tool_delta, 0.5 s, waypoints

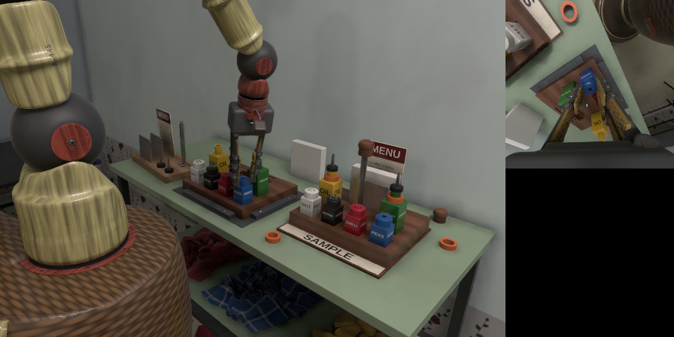R -19 357 855, -10 98 19, -96 -5 -26, 30. Base. Camera 460, 0 37 93, 100 -1 0

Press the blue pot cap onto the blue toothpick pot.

R501499506500500500513
